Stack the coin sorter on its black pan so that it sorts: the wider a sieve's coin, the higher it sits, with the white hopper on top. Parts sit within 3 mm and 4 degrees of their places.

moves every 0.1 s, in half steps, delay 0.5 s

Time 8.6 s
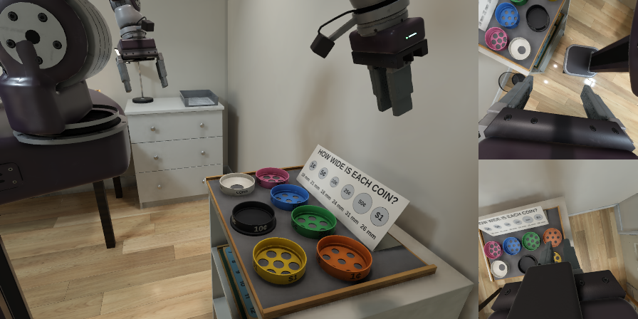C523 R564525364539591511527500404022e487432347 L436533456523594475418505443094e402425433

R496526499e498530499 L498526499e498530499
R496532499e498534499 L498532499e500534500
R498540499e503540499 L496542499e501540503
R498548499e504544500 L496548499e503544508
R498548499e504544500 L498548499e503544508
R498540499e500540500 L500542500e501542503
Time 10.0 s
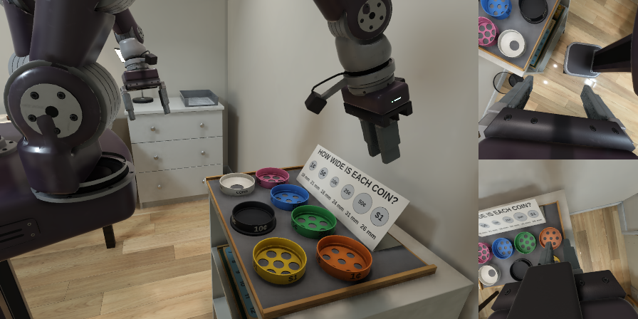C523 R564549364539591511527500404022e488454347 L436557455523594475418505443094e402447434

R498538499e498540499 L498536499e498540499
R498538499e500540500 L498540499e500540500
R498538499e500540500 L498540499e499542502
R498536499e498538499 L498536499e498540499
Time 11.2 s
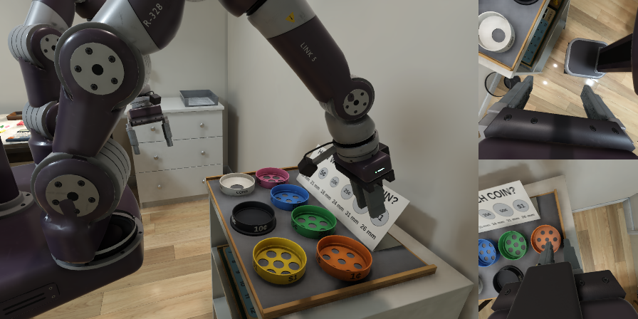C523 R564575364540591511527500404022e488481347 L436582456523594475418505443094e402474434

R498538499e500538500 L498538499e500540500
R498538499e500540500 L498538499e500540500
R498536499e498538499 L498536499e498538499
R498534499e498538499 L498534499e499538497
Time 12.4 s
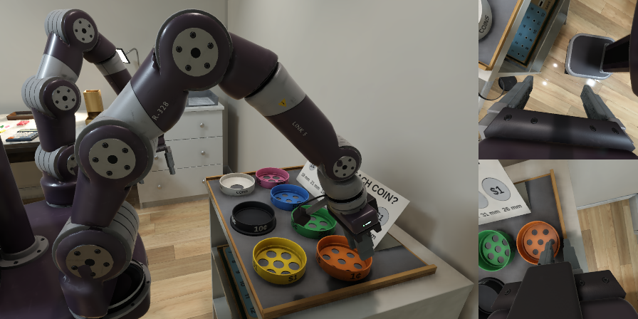C523 R564598364540591511527500404022e487505347 L436606456523594476418505443094e402498433

R512540507
R507554503
R502552501
R498540499
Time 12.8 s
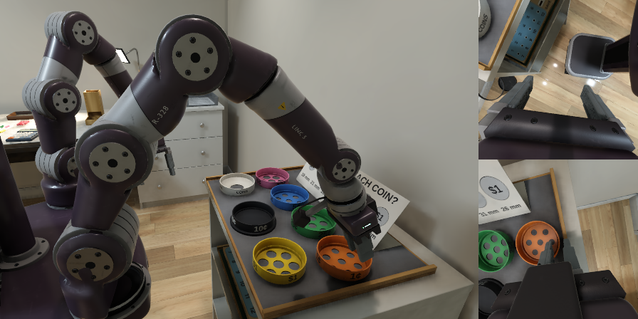C523 R564600364539591511527500404022e488505347 L436606456523594475418505443094e402498433

R496524500
R496510500
R498502499
hold
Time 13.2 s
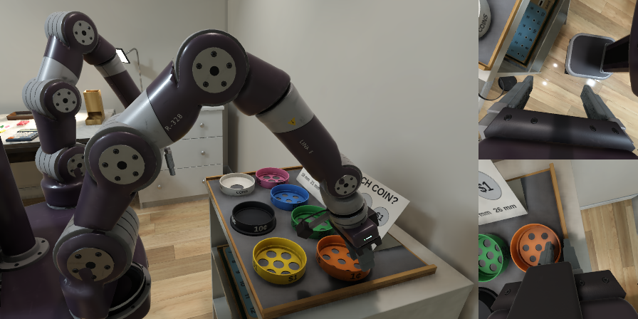C523 R567610365540591511527500404022e495510348 L436606456523594475418505443094e402498433

hold
R498498499500498500478
hold
hold
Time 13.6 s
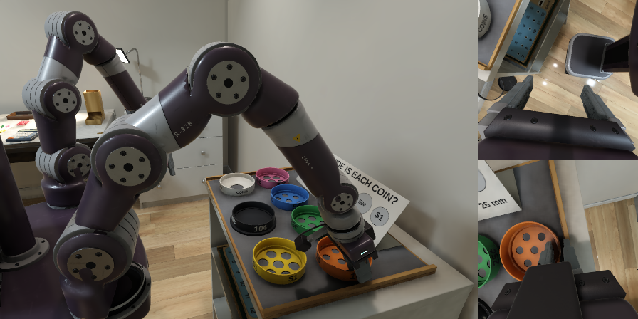C523 R566614365540591511527500404022e496512349 L436606456523594475418505443094e402498433

hold
R498494499
R498476499
R497458501
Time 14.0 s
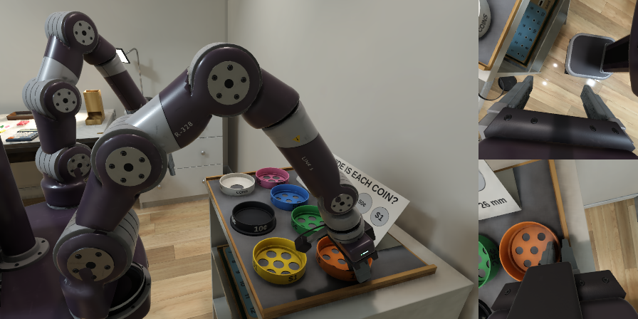C523 R566614365540591511527500404004e496512349 L436606456523594475418505443094e402498433

R486446510
R473446522500498500500
R453460540500494500500
R435478554500492500500
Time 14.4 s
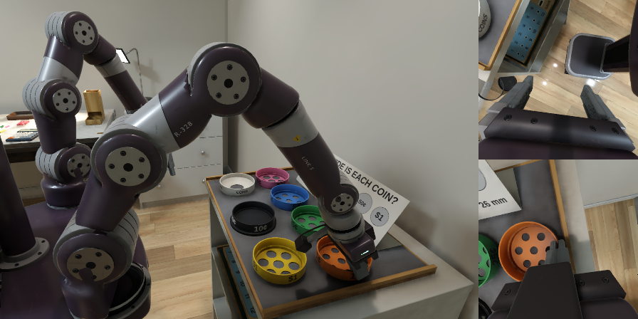C523 R567611365540591511527500404004e495511348 L436606456523594475418505443094e402498433

R424488565502492501500
R418492570501492503500
R416494571501490503500
R415494573502490501500
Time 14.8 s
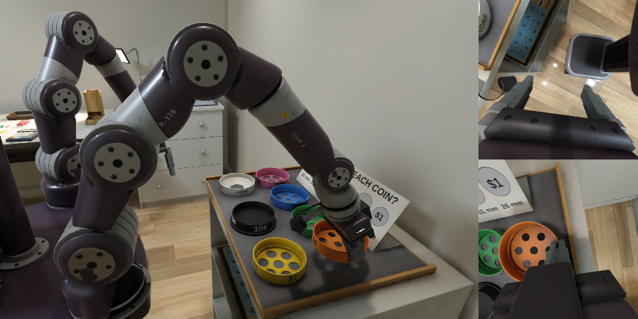C523 R561602370540591512529499404004e486505349 L436606456523594475418505443094e402498433

R415494573502490501500
R414494570501490503500
R417498567501490503500
R428502560501490503500
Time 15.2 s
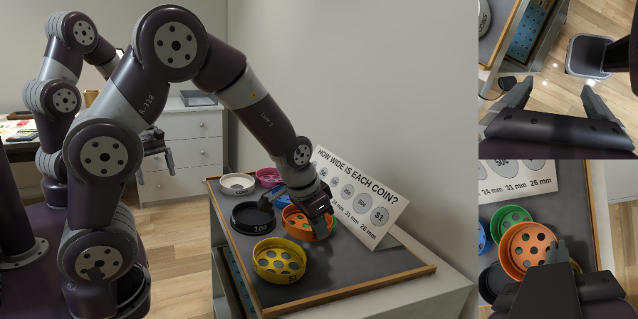C523 R541600386540591514536499407004e475501353 L436606456523594475418505443094e402498433

R450514543
R472522524502496501500
R486516510
hold
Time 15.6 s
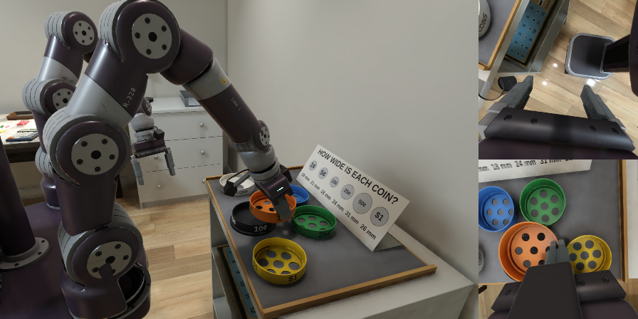C523 R526599399539591517541499409004e466499355 L436606456523594475418505443094e402498433

hold
hold
hold
hold
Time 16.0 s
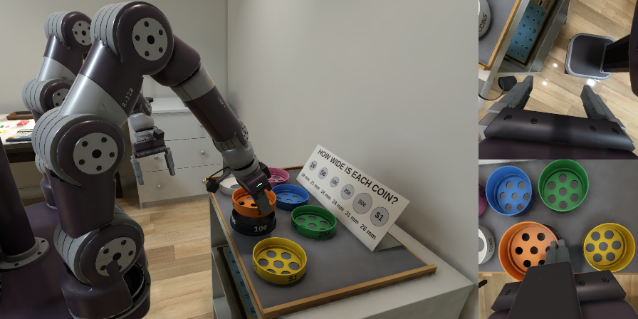C523 R518602405538591518544499410004e464500358 L436606456523594475418505443094e402498433

R501500498
R503500499
hold
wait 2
R500506496
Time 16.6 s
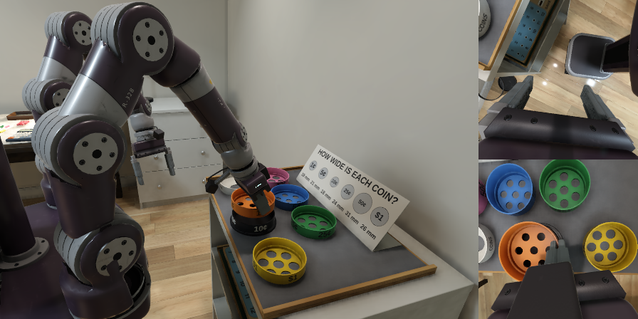C523 R518602405538591518544500410004e465500358 L436606456523594475418505443094e402498433

R500516494499500502500
R501518496
R500518500
R498516499
R498514499
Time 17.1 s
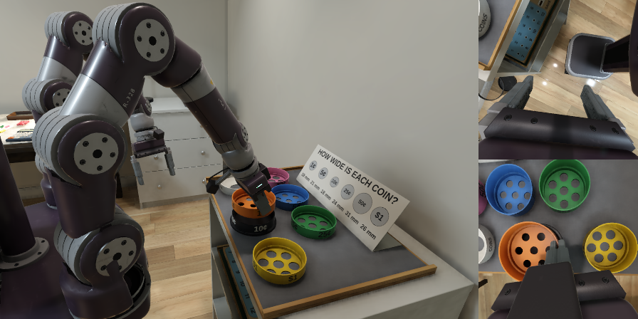C523 R519603404538591518544500410004e465501358 L436606456523594475418505443094e402498433

R498506499
hold
hold
hold
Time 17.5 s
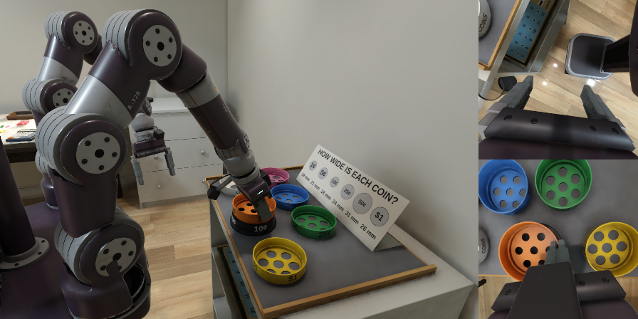C523 R519607404537591518544499410004e467503360 L436606456523594475418505443094e402498433

R499500497500500500518
hold
hold
hold
R498490499
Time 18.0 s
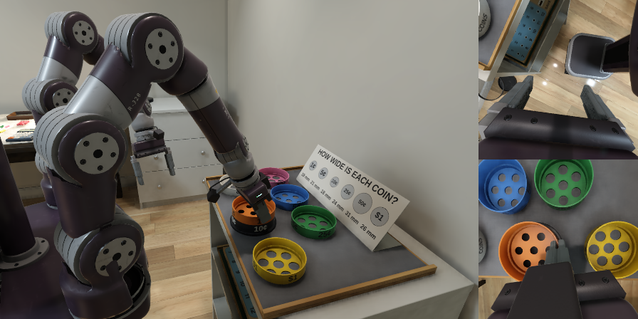C523 R519608404537591518544500410004e467503360 L436606456523594475418505443094e402498433

R498472499
R505460504500498500500
R515458512500492500500
R532468527501484498500
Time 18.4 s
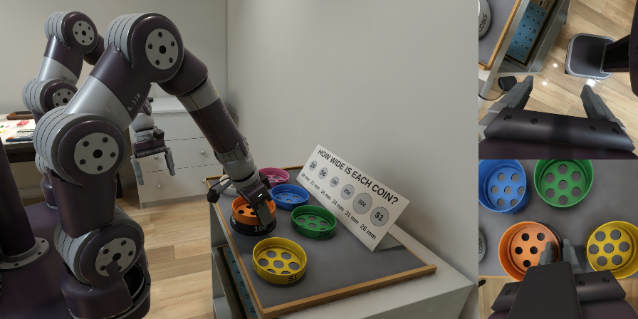C523 R519608404537591518544499410022e467503360 L436606456523594475418505443094e402498433

R553480546501476498500
R565492559501470498500
R570500565503466499500
R572506564503464497500
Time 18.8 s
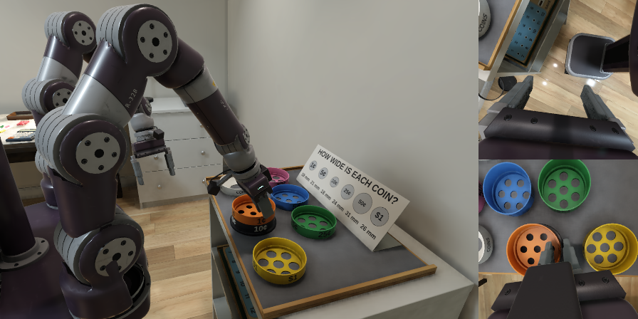C523 R520601405537591519547500412022e466500358 L436606456523594475418505443094e402498433

R572508564503464497500
R569510560503466497500
R565514559503468497500
R553518548501474496500
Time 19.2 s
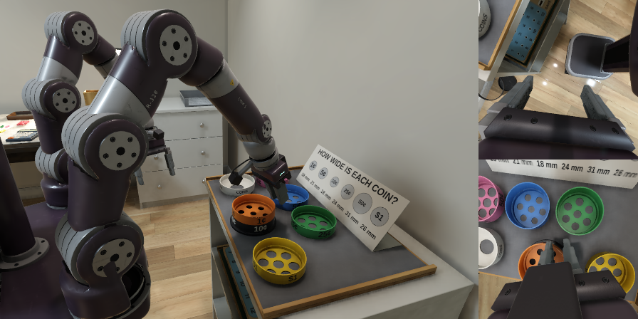C523 R533599418532591527564500424022e475504365 L436606456523594475418505443094e402498433

R536522531501482496500
R518514515503490497500
R505504504
hold
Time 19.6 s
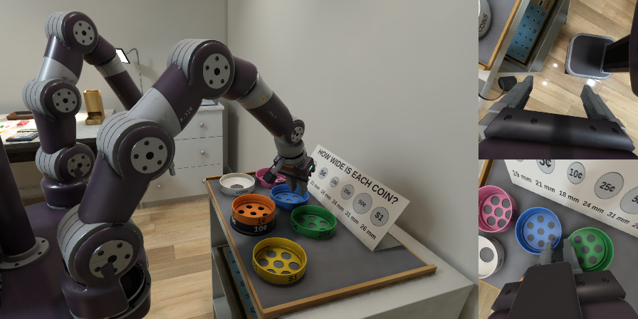C523 R548601432524590535582500443022e489514373 L436606456523594475418505443094e402498433

hold
hold
R501516503
R504532506
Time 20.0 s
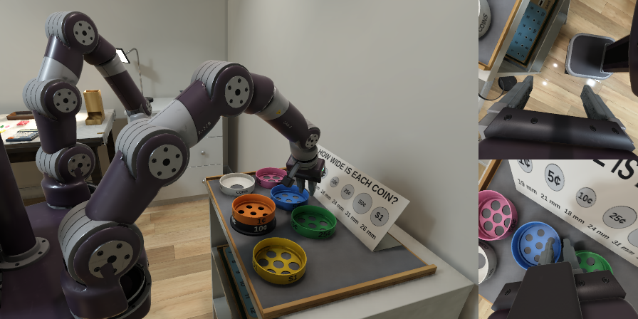C523 R553605437522590538587500450022e494520376 L436606456523594475418505443094e402498433

R505536504
R502530501
R499518497
R498508499
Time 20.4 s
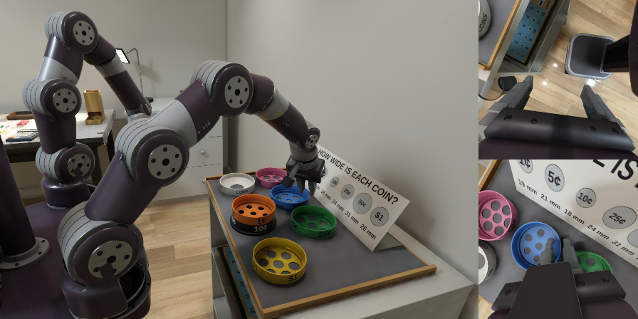C523 R553607437522590538587500450022e494521377 L436606456523594475418505443094e402498433

hold
hold
R499498497499500502478
hold
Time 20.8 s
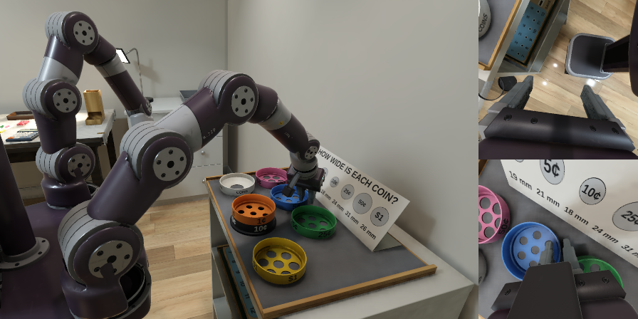C523 R554613438522590538587500450022e497524378 L436606456523594475418505443094e402498433

hold
hold
R500494500
R498476499
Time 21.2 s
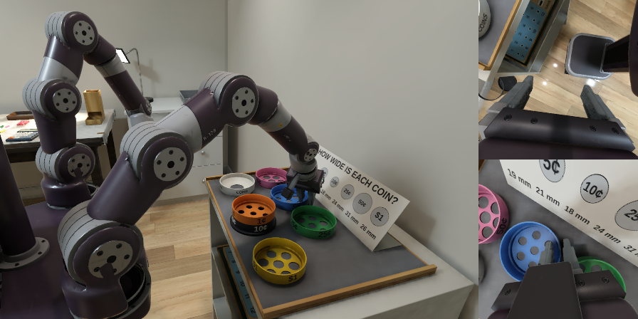C523 R554614438522590538587500450019e497525379 L436606456523594475418505443094e402498433

R497454497
R489432489
R477418481500498500500
R460426465500496500500
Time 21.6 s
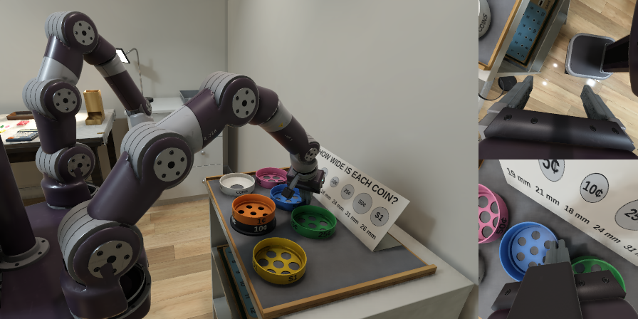C523 R554613438522590538587500450004e497525379 L436606456523594475418505443094e402498433

R446450452500496500500
R433476439499494502500
R423498432499494502500
R419508431499494502500
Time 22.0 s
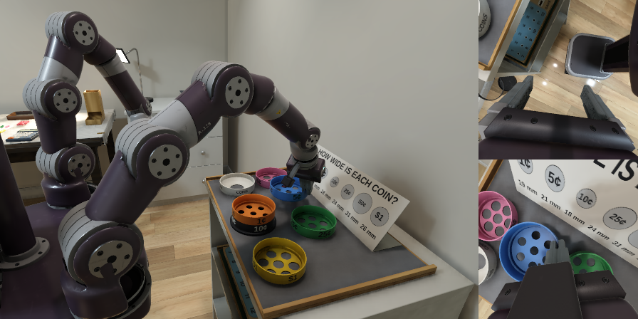C523 R550598435522589539587500451004e492517374 L436606456523594475418505443094e402498433

R426510436499494502500
R444510449
R462508464497496503500
R479504481
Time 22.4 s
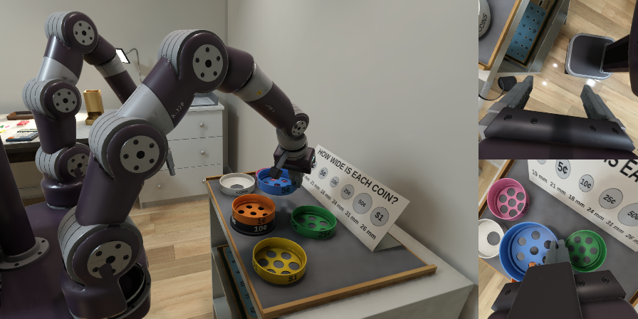C523 R538594423521589540589500454004e480505364 L436606456523594475418505443094e402498433

hold
hold
hold
R498504499
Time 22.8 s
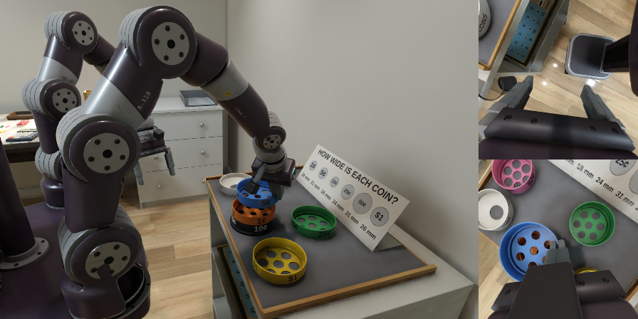C523 R526596412519589540590500457004e472501357 L436606456523594475418505443094e402498433

R498512499501500498500
R498516499
R499516497
R499516497
R498514499
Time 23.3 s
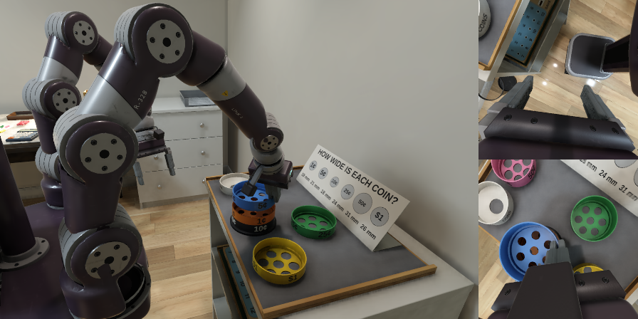C523 R525597412519590540590500457004e472501357 L436606456523594475418505443094e402498433

hold
hold
hold
hold
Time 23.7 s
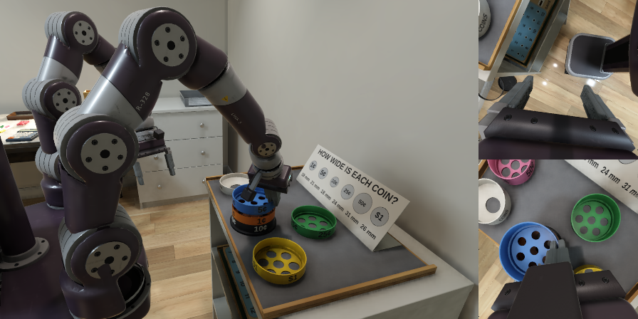C523 R525601412519590540590499457004e473502358 L436606456523594475418505443094e402498433

R499500497500500500518
hold
hold
hold
R498494499
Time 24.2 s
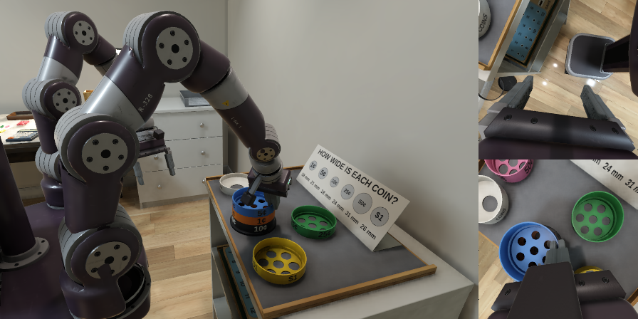C523 R525602412519590540590499457004e474503358 L436606456523594475418505443094e402498433

R498480499
R501466498
R508460497500504500500
R518464492500508500500
R537478486500516500500
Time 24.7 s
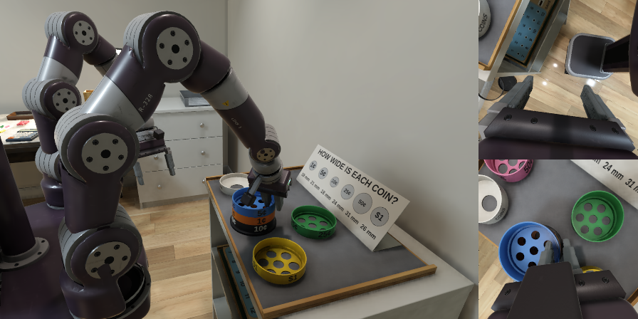C523 R525602412519590540590499457022e474503358 L436606456523594475418505443094e402498433

R556492481500524500500
R567508476499528502500
R575516473499532502500
R577520471500534500500
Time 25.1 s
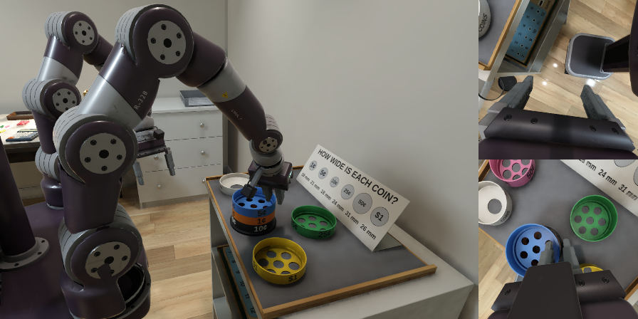C523 R526595411520590539590499456022e471500356 L436606456523594475418505443094e402498433

R575524473498534499500
R570526473498532499500
R562528477501528498500
R543528482501520498500
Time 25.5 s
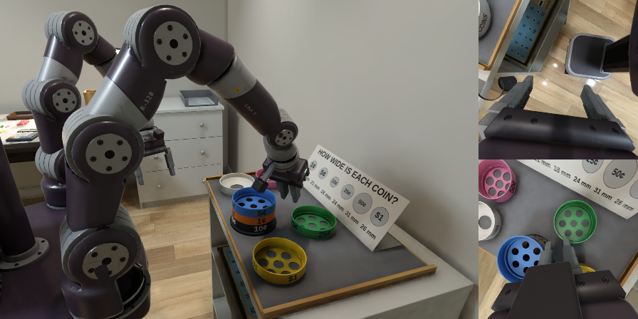C523 R539595407526590535580500440022e478503357 L436606456523594475418505443094e402498433

R524524488501512498500
R508512495
R503502499
R498500499498500499500
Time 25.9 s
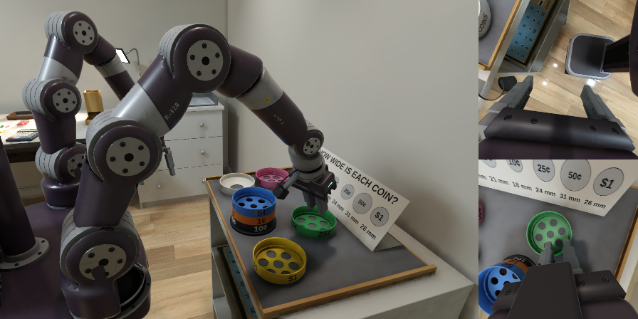C523 R555600402532591527563500423022e488509360 L436606456523594475418505443094e402498433

hold
hold
R502516501
R505532504
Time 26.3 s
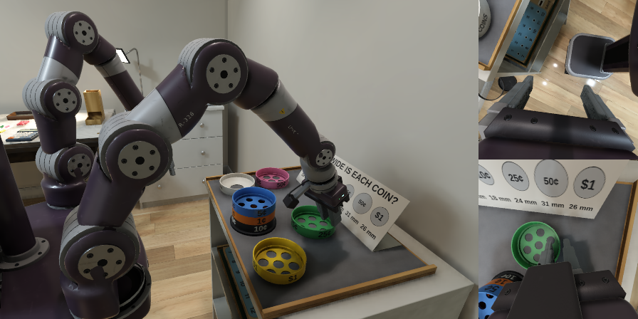C523 R560604400535590525557501418022e491511361 L436606456523594475418505443094e402498433

R505536504
R503530503
R500518500
R498508499
